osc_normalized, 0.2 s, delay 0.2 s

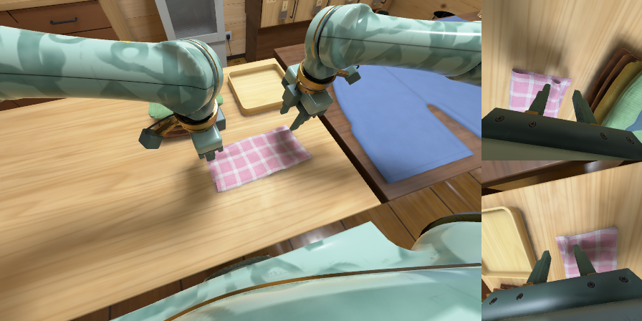R 472 -245 58, 17 4 -98, -98 -10 -17, 44. L 449 -16 58, 17 1 -98, 98 11 17, 44. Base. Head -18 60. Camera 200 -21 403, 47 -15 -87, -31 -95 0

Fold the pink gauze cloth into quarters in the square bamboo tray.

[0.000, 0.000, 0.000, 0.000, 0.000, 0.000, 0.20, 0.000, 0.000, 0.000, 0.000, 0.000, 0.000, 0.20, 0.000, 0.000, 0.000, 0.000, 0.000]
